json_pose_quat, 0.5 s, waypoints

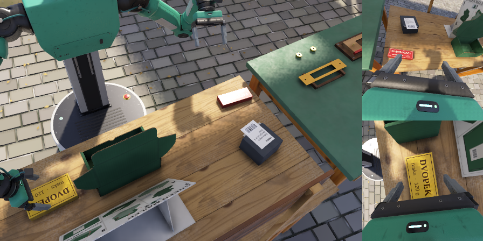R 638 -318 868, -4 47 -88, 100 9 0, 110. L 364 465 1022, 79 -20 -58, -17 -98 11, 110. Camera 1195 -129 1935, -49 29 -83, 44 90 5
{"right": {"position": [0.638, -0.318, 0.868], "rotation": [0.179, -0.656, -0.715, -0.161], "gripper": 0.110}, "left": {"position": [0.364, 0.465, 1.022], "rotation": [0.086, 0.887, -0.050, 0.451], "gripper": 0.110}}

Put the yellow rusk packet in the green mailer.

{"right": {"position": [0.628, -0.315, 0.798], "rotation": [0.180, -0.656, -0.715, -0.161]}}
